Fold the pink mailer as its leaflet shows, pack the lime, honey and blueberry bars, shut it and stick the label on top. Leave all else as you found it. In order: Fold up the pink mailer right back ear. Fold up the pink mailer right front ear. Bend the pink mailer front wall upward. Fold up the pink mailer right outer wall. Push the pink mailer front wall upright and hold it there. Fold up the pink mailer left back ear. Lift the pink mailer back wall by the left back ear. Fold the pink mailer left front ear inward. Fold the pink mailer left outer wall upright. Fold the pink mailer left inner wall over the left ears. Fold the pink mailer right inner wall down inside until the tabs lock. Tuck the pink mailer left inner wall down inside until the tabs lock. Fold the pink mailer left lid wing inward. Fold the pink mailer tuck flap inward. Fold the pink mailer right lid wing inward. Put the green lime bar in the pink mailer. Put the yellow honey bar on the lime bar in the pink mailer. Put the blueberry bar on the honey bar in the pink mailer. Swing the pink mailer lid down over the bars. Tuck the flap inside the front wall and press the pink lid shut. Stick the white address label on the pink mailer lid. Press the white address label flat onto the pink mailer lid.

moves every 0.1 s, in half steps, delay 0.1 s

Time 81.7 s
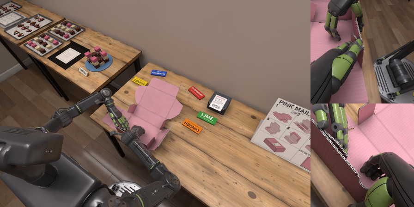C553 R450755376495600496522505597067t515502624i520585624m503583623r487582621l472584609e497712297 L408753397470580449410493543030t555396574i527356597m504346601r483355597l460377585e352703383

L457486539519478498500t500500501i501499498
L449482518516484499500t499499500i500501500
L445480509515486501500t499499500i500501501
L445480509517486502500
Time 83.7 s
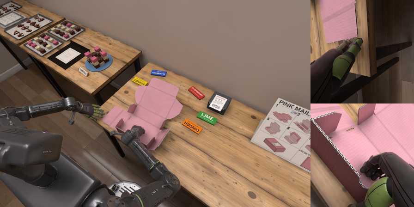C553 R450755376495600496523505597067t515502624i520585624m503584623r487582621l472584609e497712297 L361752420456584532410458486030t556396574i526356596m503346601r483355597l460377585e301674368

L521508488i502500500m502501501
Li504498498m502501501
Lm501500500
Li505495495
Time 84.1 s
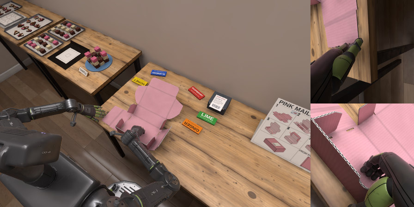C553 R449755376496600496523505597068t515502624i520586624m503584623r487582621l472584609e497712297 L364752418457584533410460485026t556396574i521362602m504347602r483355597l460377585e302676368

L504512497495500502500i506494494
L494518499493498488500i507493494
L488526501490496475500i507493493m501499499
L491528500489498468500i508493492
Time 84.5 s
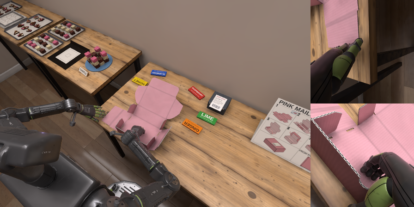C553 R450755376495600496523505597068t515502624i520586624m503584623r487582621l472584609e497712297 L364753418462587531407465485026t556396574i521362602m504347602r483355597l460377585e300673367

L497528496488500465500i509492490
L500528496489500468500i510493491
L502524496490500471500i510492490
L506508496494500480500i511492490
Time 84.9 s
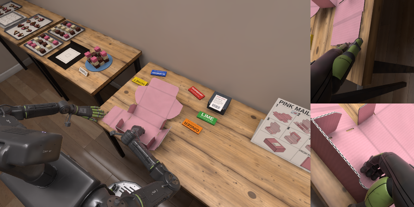C553 R450755376495600496523505597067t515502624i520585624m503583623r487582621l472584609e497712297 L362759418485596523402488484028t556396574i523359599m505346601r483355597l460377585e298667367

L511488496497502492500i511493490
L514474494i512493490
L518470491i511496494
L513470495i506497495
